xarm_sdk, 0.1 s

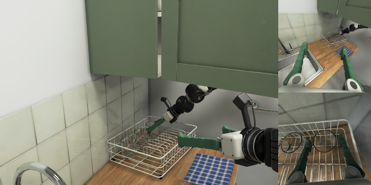R 880 -339 102, 75 -4 -66, -5 -100 0, 100. L 447 375 436, 72 -62 -30, -66 -75 -5, 124. Camera 329 1016 742, 41 -87 -28, -91 -42 -2
right.set_servo_cartesian([879.9, -338.5, 101.6, -179.9, -48.7, -3.1])
right.set_gripper_position(685)
left.set_servo_cartesian([447.4, 375.3, 435.6, -170.3, -72.3, -50.8])
left.set_gripper_position(850)

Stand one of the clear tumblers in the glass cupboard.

right.set_servo_cartesian([886.1, -338.2, 93.8, -179.9, -48.9, -3.1])
left.set_servo_cartesian([447.2, 375.4, 435.4, -170.4, -72.3, -50.8])
